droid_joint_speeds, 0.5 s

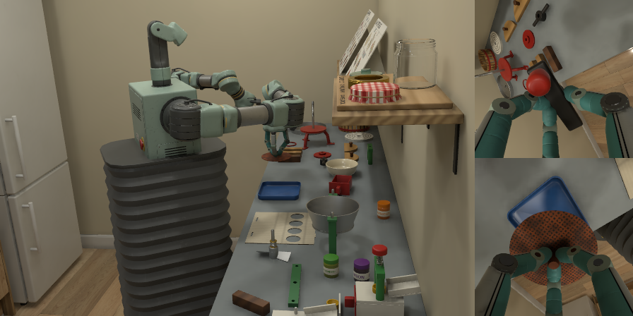R joints 85 -5 -86 79 -133 114 50, 467 121 173, -1 0 -100, -100 8 1, 7, tips 0 -12 146, 9 6 146, -10 6 146. L joints 88 71 -84 131 -161 105 -100, 496 381 255, 59 23 -77, -42 -73 -54, 13, tips 0 22 146, 6 -9 141, -6 -9 141. Torso joints 450. Base. Camera -320 -1756 800, 30 90 -30, 94 -33 -6

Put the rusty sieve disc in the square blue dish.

[-0.26, -0.02, -0.13, -0.11, -0.11, -0.24, 0.05, 0.84, 0.000, 0.000, 0.000, 0.000, 0.000, 0.000, 0.000, 0.000, 0.000, 0.00, 0.00, 0.00, 0.00, 0.00, 0.00, 0.00, 0.86, 0.000, 0.000, 0.000, 0.000, 0.000, 0.000, 0.000, 0.000, 0.000, 0.000, 0.000, 0.000, 0.000]
